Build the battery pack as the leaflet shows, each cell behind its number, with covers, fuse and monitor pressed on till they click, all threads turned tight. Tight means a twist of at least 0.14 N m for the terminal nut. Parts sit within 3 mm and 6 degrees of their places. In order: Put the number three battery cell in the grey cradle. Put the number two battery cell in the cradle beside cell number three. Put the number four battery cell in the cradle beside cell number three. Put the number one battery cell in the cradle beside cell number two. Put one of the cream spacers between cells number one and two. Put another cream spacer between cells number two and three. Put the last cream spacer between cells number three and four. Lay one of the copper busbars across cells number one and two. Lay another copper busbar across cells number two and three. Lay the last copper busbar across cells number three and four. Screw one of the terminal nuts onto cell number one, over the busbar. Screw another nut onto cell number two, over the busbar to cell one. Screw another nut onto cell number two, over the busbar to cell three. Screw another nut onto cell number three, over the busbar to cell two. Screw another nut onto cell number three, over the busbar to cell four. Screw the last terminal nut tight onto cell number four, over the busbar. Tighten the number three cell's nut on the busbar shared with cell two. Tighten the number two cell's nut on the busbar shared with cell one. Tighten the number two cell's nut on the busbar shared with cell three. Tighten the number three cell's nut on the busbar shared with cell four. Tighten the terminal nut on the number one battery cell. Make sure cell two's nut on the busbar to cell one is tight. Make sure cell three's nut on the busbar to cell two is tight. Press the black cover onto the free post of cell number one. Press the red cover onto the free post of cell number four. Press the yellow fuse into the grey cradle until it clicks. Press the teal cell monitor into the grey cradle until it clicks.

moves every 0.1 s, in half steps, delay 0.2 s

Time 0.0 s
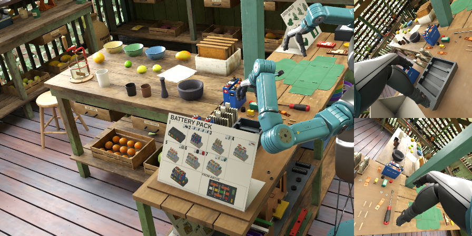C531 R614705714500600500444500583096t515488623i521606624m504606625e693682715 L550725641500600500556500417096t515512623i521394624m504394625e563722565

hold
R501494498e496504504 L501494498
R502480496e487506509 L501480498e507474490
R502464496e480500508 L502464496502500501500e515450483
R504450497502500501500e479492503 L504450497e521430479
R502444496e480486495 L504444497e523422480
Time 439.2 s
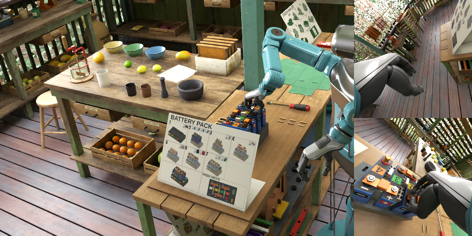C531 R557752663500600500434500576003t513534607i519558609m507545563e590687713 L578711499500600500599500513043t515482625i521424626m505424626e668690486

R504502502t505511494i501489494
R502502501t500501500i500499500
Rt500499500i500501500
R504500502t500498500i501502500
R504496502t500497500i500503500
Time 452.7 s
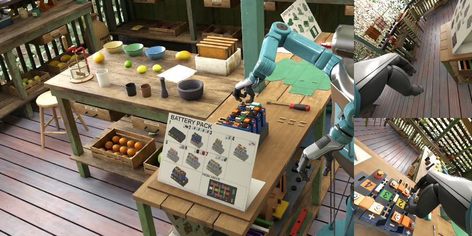C531 R545742672500600500421501562008t517531607i518563608m506544574e597685722 L578711499500600500599500513043t515482625i521424626m505424626e668690486

R496516504
hold
hold
hold
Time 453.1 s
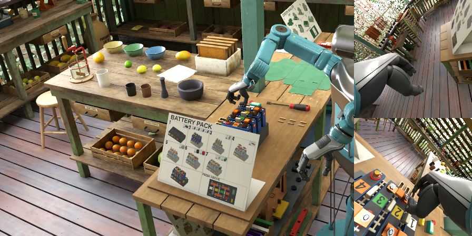C531 R540747675501600500416501555008t517531607i518563608m506544574e598689725 L578711499500600500599500513043t515482625i521424626m505424626e668690486

R499502497499486502500
R499506497499472502500
R499510497500460500500
R499510497500452500500
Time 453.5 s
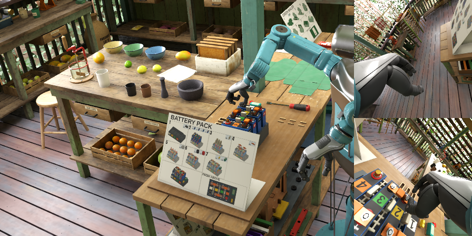C531 R540747675500600500413500549008t517531607i518563608m506544574e598689725 L578711499500600500599500513043t515482625i521424626m505424626e668690486

R500512496499456502500
R499512497499466502500e519510521
R499518497500482500500
R500520500
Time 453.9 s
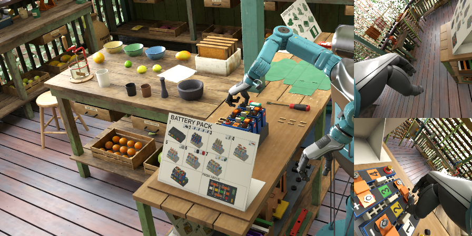C531 R540749674499600500402499521008t517531607i518563608m506544574e602693731 L578711499500600500599500513043t515482625i521424626m505424626e668690486

R500514500
Ri500499500
hold
hold
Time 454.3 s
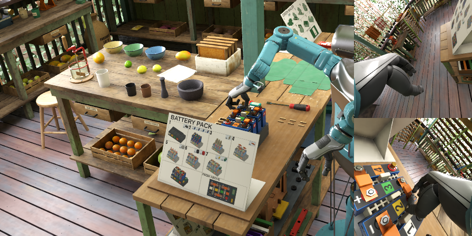C531 R540752674500600500401500516008t517531607i518563608m506544574e603694732 L578711499500600500599500513043t515482625i521424626m505424626e668690486

Rt500505500i500494500
hold
Ri501494500
Rt501498499
R500502500t501505496i501492495m500500499
R500502500500498500500t502513492i503486490m500500497
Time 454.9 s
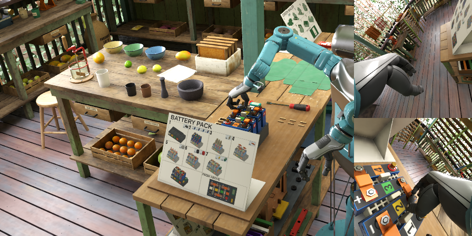C531 R540752674500600500401500516003t517534607i518559609m506544574e603694732 L578711499500600500599500513043t515482625i521424626m505424626e668690486

Rt503520488i504481486
Rt503518490i504483488m500500497
R500500500500512500500t502514492i503485490m500500497
R500502500500530500500t501510494i502489492m500500497
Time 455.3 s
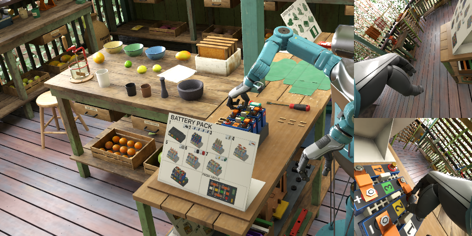C531 R540752674499600500401499516003t517533606i518558609m506544572e603695733 L578711499500600500599500513043t515482625i521424626m505424626e668690486

R500502500500542500500t501508496i501491494m500500497
R500502500500548500500t502509495i502490493m500500497
R500502500500550500500t503511494i503487492m500500497
R502502501500550500500t503509495i502489493m500500497e473484464
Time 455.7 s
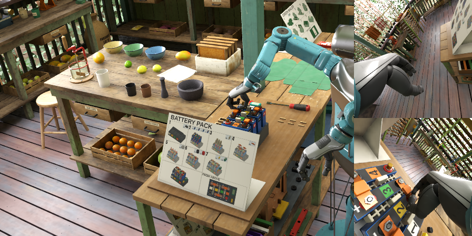C531 R540752674500600500405500532002t516534606i518558609m506544568e600693729 L578711499500600500599500513043t515482625i521424626m505424626e668690486

R500500500500542500500t503511494i501488492m500500497
R502500501500532500500t503512494i502486491m500501498
R504500504500524500500t501513493i503485491
R504500504500520500500t502515491i503484489m500501499
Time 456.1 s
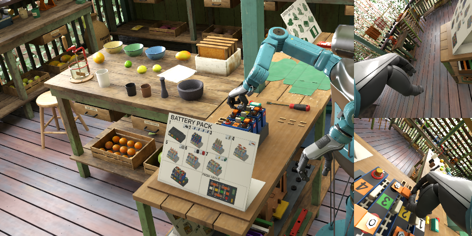C531 R539753674500600500422500562001t518535605i518557608m506544564e595691722 L578711499500600500599500513043t515482625i521424626m505424626e668690486

R505500503502520501500t503517490i504483488
R505500503502518501500
R504500504501514498500t504519489i503481487
hold
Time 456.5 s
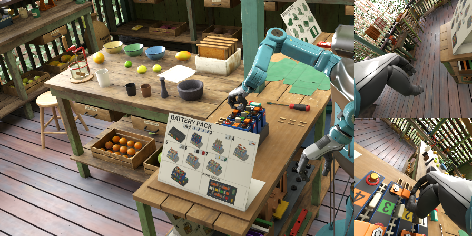C531 R539752674499600500432499574000t517535606i520556608m506545563e592691718 L578711499500600500599500513043t515482625i521424626m505424626e668690486

hold
hold
R506500505
R504500504t505514491i502489491m500499503
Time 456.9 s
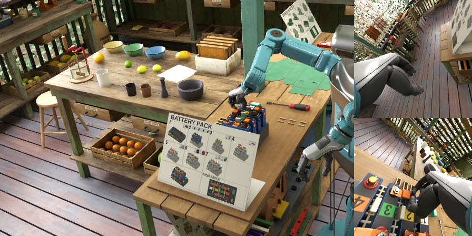C531 R539752674499600500437500578000t515535606i519554608m506545563e591691717 L578711499500600500599500513043t515482625i521424626m505424626e668690486

Rt504504497i500500497m500498507
R506498505t504497500i499509500m500500508
R506494505t504495502i498510501m500501507
R504488504t504494502i498509502m500500506
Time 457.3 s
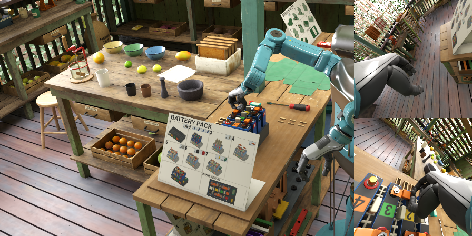C531 R539752673500600500437500578000t514536606i520553607m506544566e591691717 L578711499500600500599500513043t515482625i521424626m505424626e668690486

R500484500t502496501
R498484499t500499499i500501500
R500490500t499501499i500499500
hold
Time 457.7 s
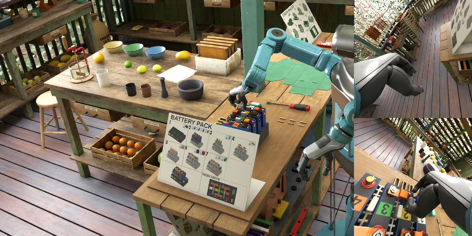C531 R540750674500600500437500578009t518530607i518564608m506544574e592690717 L578711499500600500599500513043t515482625i521424626m505424626e668690486

R500498500
Ri500499500
hold
R500500500500490500500
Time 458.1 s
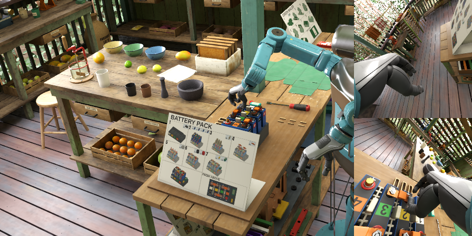C531 R540749674500600500437500578007t517531606i518563608m506543575e592689717 L578711499500600500599500513043t515482625i521424626m505424626e668690486

R500502500500472500500e517498524
R499502502500448500500
R501500503500426500500
R501500503500420500500
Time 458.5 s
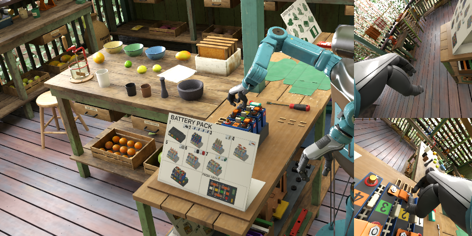C531 R540749674500600500427500569007t517531606i518563608m506543575e593689719 L578711499500600500599500513043t515482625i521424626m505424626e668690486

R501500503499428502500e547518554
R500506500500450500500
R500516500500474500500
R500522500498490499500
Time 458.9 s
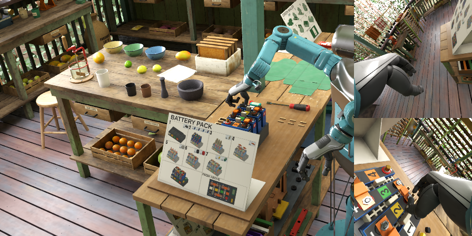C531 R540749675499600500403499523007t517531606i518563608m506543575e602693731 L578711499500600500599500513043t515482625i521424626m505424626e668690486

hold
hold
hold
Rt500502500i500497500
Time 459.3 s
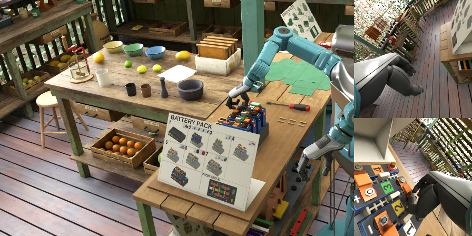C531 R540752675500600500401500516007t517531606i518563608m506543575e604695733 L578711499500600500599500513043t515482625i521424626m505424626e668690486

Rt500504500i500495500
Rt500504500i501495500
Rt500499500i501495500
Ri500499500
Rt501506496i501493495m500500498
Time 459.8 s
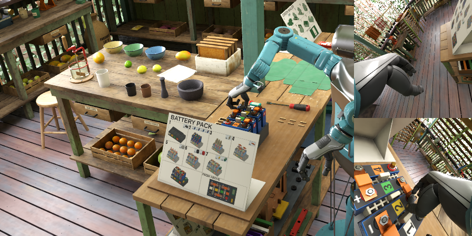C531 R540752675500600500401500516003t517533607i518559608m506543575e604695733 L578711499500600500599500513043t515482625i521424626m505424626e668690486

Rt502515492i503487491m500500497
Rt503520488i504482487m500500497
R500500500500504500500m500500497
R500500500500520500500t503521488i505480487m500500497
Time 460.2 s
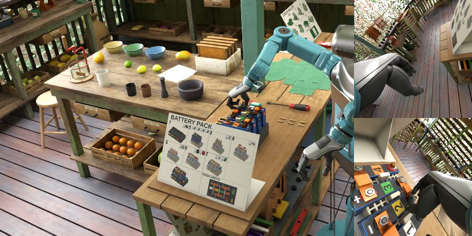C531 R540752675500600500401500516003t517533606i518558608m507543572e604695733 L578711499500600500599500513043t515482625i521424626m505424626e668690486

R500502500500536500500m500500497
R500502500500546500500i504480486m500500497
R500502500500550500500
R500502500500550500500m500500497e470484461
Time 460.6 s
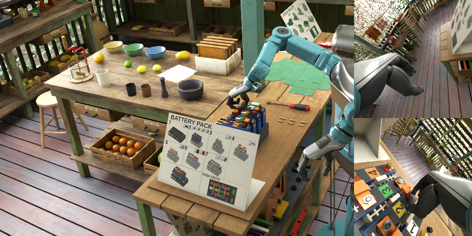C531 R540752675500600500405500532003t517533607i518558609m507544569e601694731 L578711499500600500599500513043t515482625i521424626m505424626e668690486

R500502500500548500500
R500502500500538500500m500500497
R502502501500528500500
R502502501501522498500
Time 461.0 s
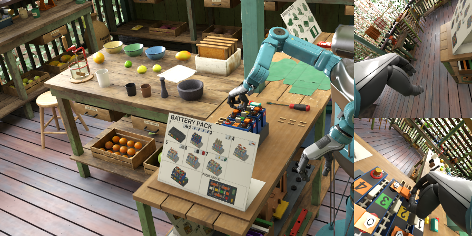C531 R540752674499600499422500562002t515534607i519558609m507544565e596691723 L578711499500600500599500513043t515482625i521424626m505424626e668690486

R502502501501520498500t507520487m500501499
R502502501500518500500
R502502501500516500500
R504502502500510500500
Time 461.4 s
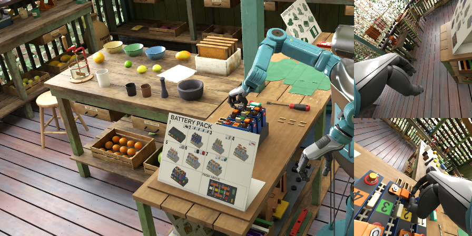C531 R540752674500600500432500574002t513534607i519558609m507544564e593691719 L578711499500600500599500513043t515482625i521424626m505424626e668690486

hold
R504502502
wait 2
R502502501t504511494i501489494
Rt500499500i500499500
Ri500501500
R502500501t500498500i500502500
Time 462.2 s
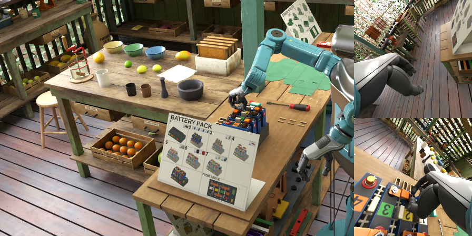C531 R540752674499600500437500578002t513534607i519558609m507545563e591691718 L578711499500600500599500513043t515482625i521424626m505424626e668690486

R502496501t500497500i500503500
R500490500500500500500t501496500i500505500m500500502
R500484500t502499500i499504500m500499506
R500484500t503501499i499502499m500498507
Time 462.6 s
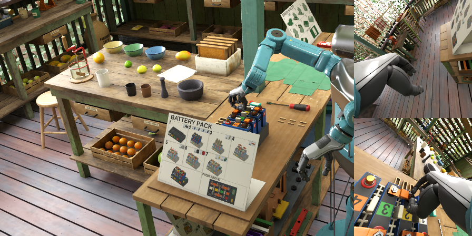C531 R540752675500600500437500578006t513531607i519560609m507545563e592691718 L578711499500600500599500513043t515482625i521424626m505424626e668690486

R500488500m500499507
R500496500t502501500m500500505
hold
hold
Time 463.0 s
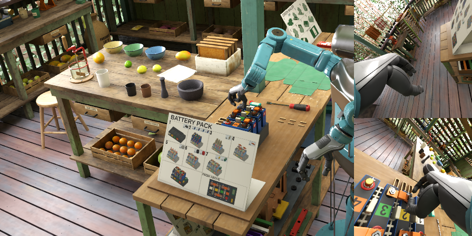C531 R540749675499600500437500578007t516531606i518563608m507543571e592690718 L578711499500600500599500513043t515482625i521424626m505424626e668690486

R500500500500482500500
R502500501500460500500m500500501e522500529
R501500503500436500500
R501502503501422498500
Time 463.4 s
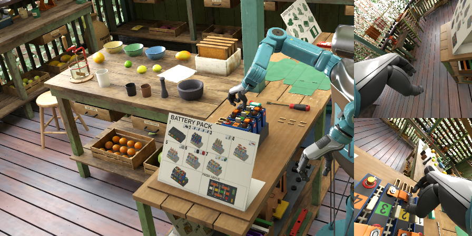C531 R540749674500600500431500572007t517531607i518563608m507543573e593690719 L578711499500600500599500513043t515482625i521424626m505424626e668690486

R501502503500424500500
R502502501500436500500e540520546
R502512501500460500500
R500522500500482500500
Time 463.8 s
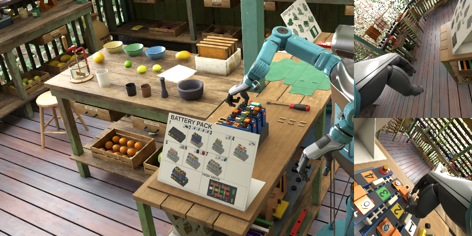C531 R540749675500600500404500529007t517531607i518563608m507543574e601693730 L578711499500600500599500513043t515482625i521424626m505424626e668690486

R500518500
hold
hold
hold
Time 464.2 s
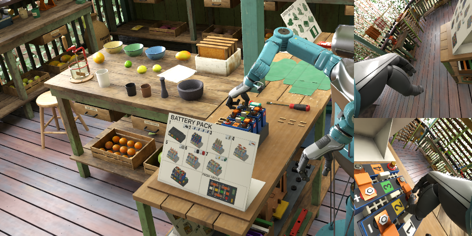C531 R540752675500600501401500516007t517531607i518563608m507543574e603696733 L578711499500600500599500513043t515482625i521424626m505424626e668690486

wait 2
Rt500504500i500496500
Rt500505500i500495500
Ri500495500
Rt500498500i500495500
Rt501502497i501495497m500500499
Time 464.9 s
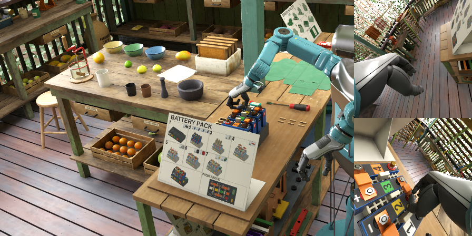C531 R540752675500600500401500516002t517534607i518559608m507543574e604696733 L578711499500600500599500513043t515482625i521424626m505424626e668690486

R500502500t502510493i503489493m500500497
Rt503518489i504484488
Rt502519489i503483488m500500497
R501500498500502500500t502520489i502481488m500500497
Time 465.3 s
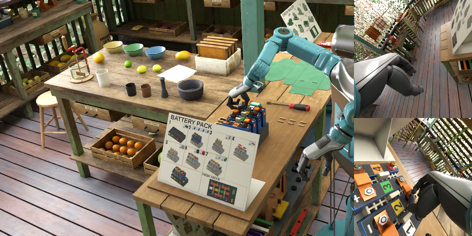C531 R540752675500600500401500517001t518534606i520558608m507543572e603696733 L578711499500600500599500513043t515482625i521424626m505424626e668690486

R500502500500510500500i504481487m500500497
R500502500500516500500m500500497
R500504500500520500500m500500497
R499504502500522500500
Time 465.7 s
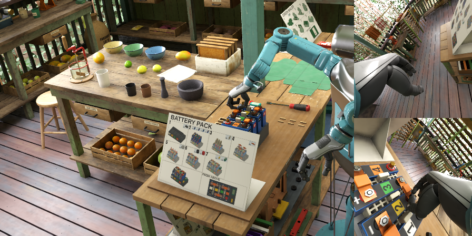C531 R540752675500600500402500520001t516535606i519558609m507543569e603696733 L578711499500600500599500513043t515482625i521424626m505424626e668690486

R501504503500522500500m500500497e487488482
R501504503500522500500
R501504503501522498500
R501504503501522498500m500501498
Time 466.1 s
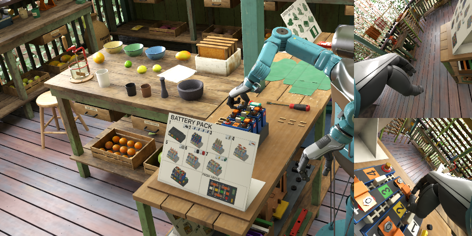C531 R540752675500600500406500534001t516535606i518558609m507543565e601694730 L578711499500600500599500513043t515482625i521424626m505424626e668690486

R502504501500522500500
R501504503500522500500
R501504503500522500500
R501504503503522499500
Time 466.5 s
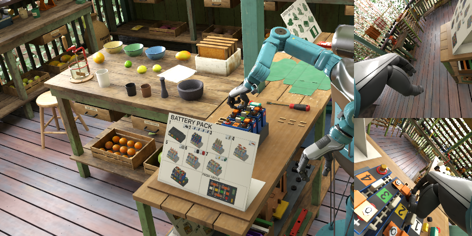C531 R540752675500600500412500547002t515535606i518558609m507544563e598693727 L578711499500600500599500513043t515482625i521424626m505424626e668690486

R503504504501524498500
R503504504500524500500
R503504504500522500500
R503504504500522500500
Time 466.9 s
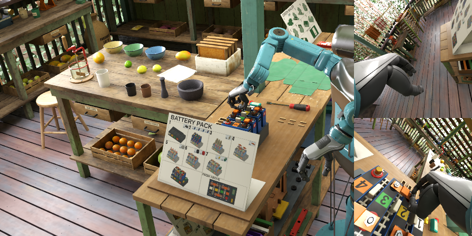C531 R540752675500600500420500560002t514534606i518558609m507544563e596692724 L578711499500600500599500513043t515482625i521424626m505424626e668690486

R503504504501522498500t508520488i505480485m500501500
R504504502501522498500
R504504502500522500500e491490482
R504504502502520501500
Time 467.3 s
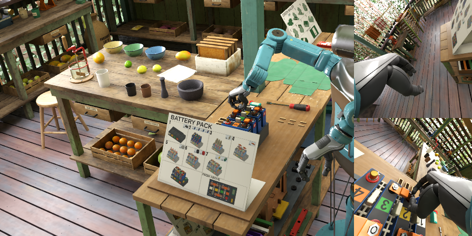C531 R540752675500600500429500571002t514534606i518558609m507545563e593692721 L578711499500600500599500513043t515482625i521424626m505424626e668690486

hold
R504504502501506498500
hold
hold
